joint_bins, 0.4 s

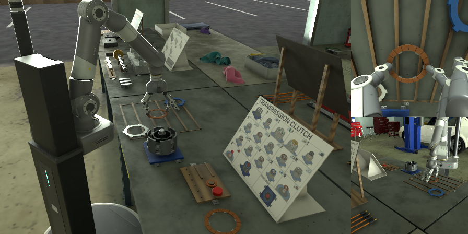R joints 3 10 -7 126 -12 50 9, 468 -72 900, 1 -1 -100, 83 -56 2, 87, tips 0 -57 176, 30 112 167, 0 53 178, -30 108 170. Torso joints 672. Base. Camera -611 -1086 1601, 69 57 -45, 64 -77 0

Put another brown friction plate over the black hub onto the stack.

147 99 113 142 118 146 91 121 128 128 128 128 122 131 128 128 128 128 122 131 128 128 128 128
